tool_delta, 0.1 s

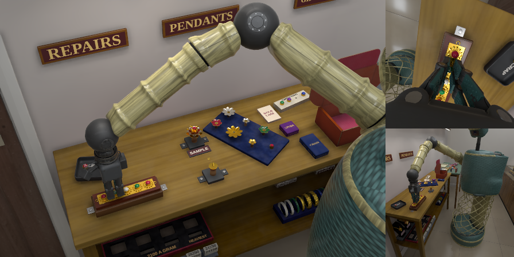R -240 1032 806, 1 100 0, -38 0 93, 11. Base. Camera 1095, 0 70 72, 100 1 0

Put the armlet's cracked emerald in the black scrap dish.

R500500485500500501489 B500500500
